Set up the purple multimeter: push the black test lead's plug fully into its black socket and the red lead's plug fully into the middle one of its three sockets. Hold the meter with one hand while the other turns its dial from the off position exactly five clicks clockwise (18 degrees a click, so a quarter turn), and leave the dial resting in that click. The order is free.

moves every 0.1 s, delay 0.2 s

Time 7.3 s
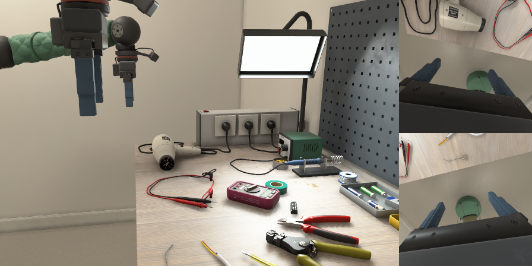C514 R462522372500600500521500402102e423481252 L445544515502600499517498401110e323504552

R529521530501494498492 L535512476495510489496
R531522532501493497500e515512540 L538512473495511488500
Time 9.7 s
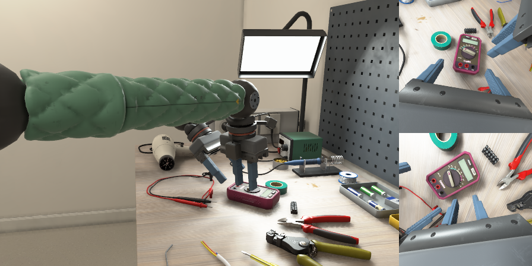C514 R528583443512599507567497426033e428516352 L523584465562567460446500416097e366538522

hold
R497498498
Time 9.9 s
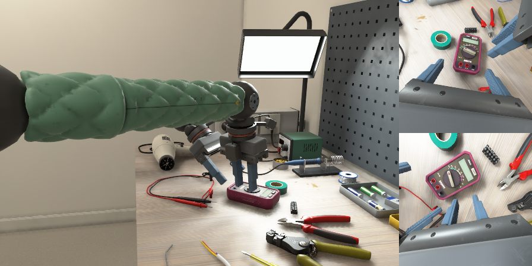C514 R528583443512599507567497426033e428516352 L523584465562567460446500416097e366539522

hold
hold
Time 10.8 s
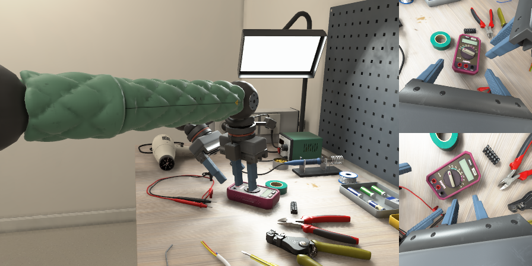C514 R528583443512599507567497426033e428516352 L523584465563567460446500416097e366538522

R497498497 L503507495
L504510495501499500500
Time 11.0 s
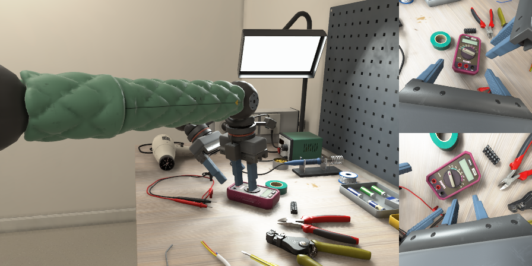C514 R528583443512599507567497426033e428516352 L523584465562567460446500416097e366539522

L505513495
L505515495
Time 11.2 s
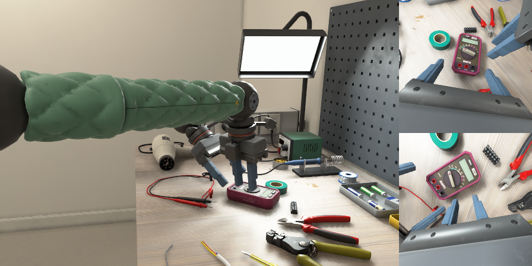C514 R528583443512599507567497426033e428516352 L524586464562567460446500416097e367540520

L503514496
L501510498
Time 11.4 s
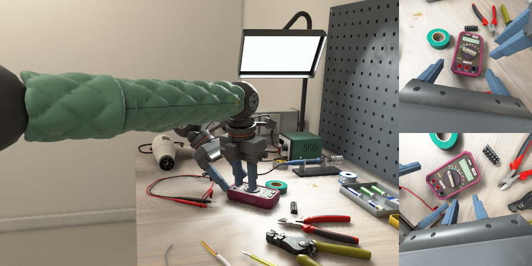C514 R528583443512599507567497426033e428516352 L525589463563567461447500415097e368541519

L500505499
L500501498
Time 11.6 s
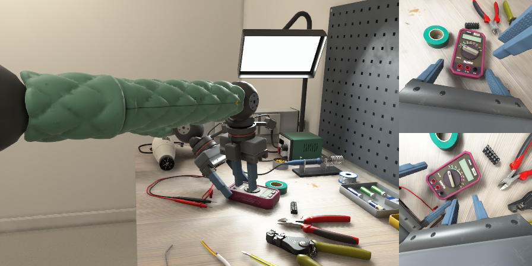C514 R528583443512599507567497426033e428516352 L526593462563567461447500416097e369543517

L499499498
hold
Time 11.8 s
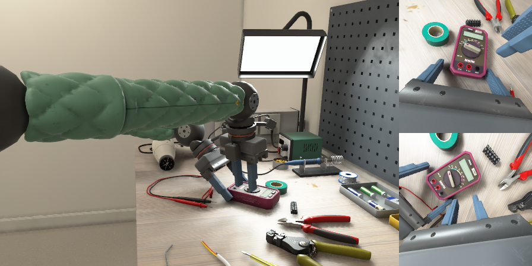C514 R528583443512599507567497426033e428516352 L527595462563567461447500415097e369544517

L499498499500500499467
hold
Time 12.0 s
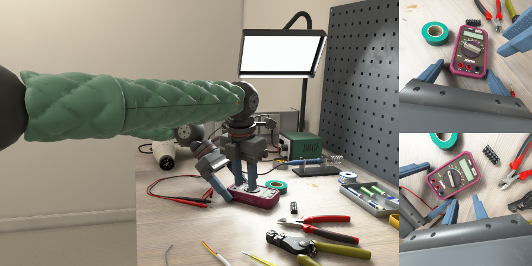C514 R528583443512599507567497426033e428516352 L527595462563567461447500415097e369544517

hold
hold
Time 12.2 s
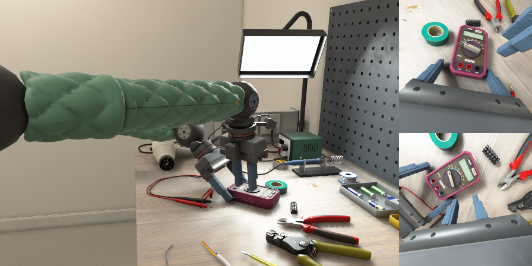C514 R528583443512599507567497426033e428516352 L527595462563567460447500415096e369544517

hold
L499498499
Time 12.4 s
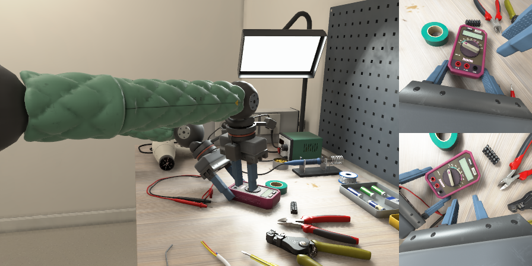C514 R528583443512599507567497426033e428516352 L527595462563567460446500416074e369545517

hold
L499497498
L498495497
L496494492e508500493
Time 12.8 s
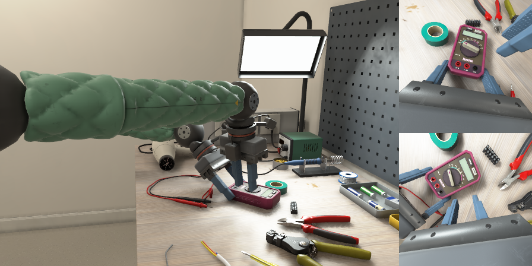C514 R528583443512599507567497426033e428516352 L527595462563567460447500415074e369545517

L494492488500500500500
L492493483
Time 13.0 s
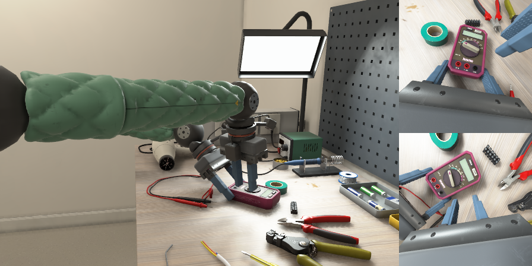C514 R528583443512599507567497426033e428516352 L526595461563567461447500415074e369544517

L489495478
L489498478
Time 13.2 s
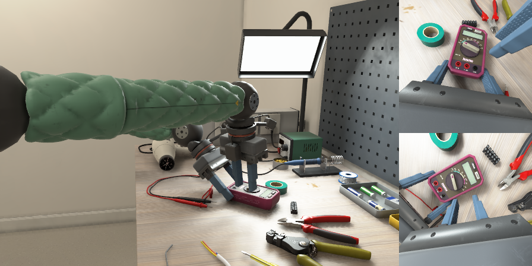C514 R528583443512599507567497426033e428516352 L525594459563567461447500415074e369543517

L490500480
L492502484
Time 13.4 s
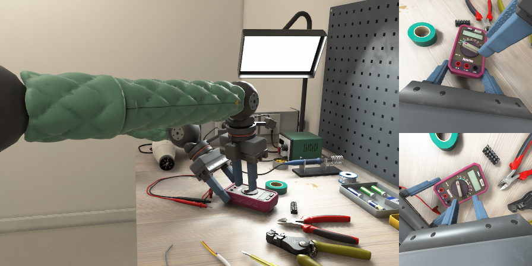C514 R528583443512599507567497426033e428516352 L523593454563567461447500415074e369542518

L495502490
L496501493
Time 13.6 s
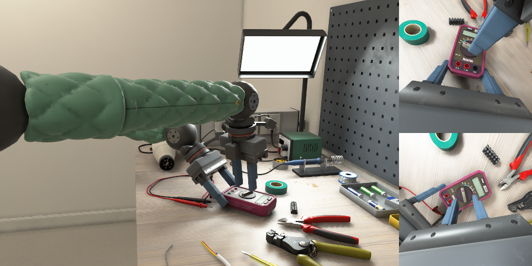C514 R528583443512599507567497426033e428516352 L521594450563567461447500415074e369543518

hold
hold
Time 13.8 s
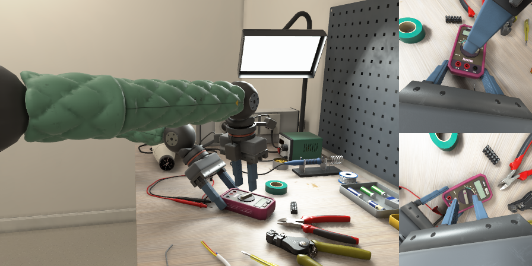C514 R528583443512599507567497426033e428516352 L520595448563567461447500415074e369543518

L499499499
hold
hold
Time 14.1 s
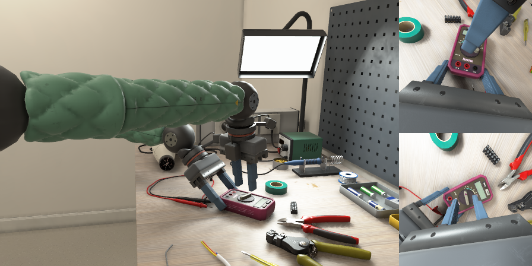C514 R528583443512599507567497426033e428516352 L520595448563567461447500415074e368544518

R497500498500500500496
R497502497500500500493
R497505496
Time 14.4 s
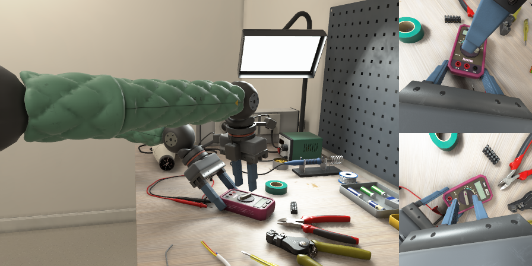C514 R528583443512599507567497426033e428516352 L520595448563567461447500415074e369544518

R497508495501501500496
R497508496
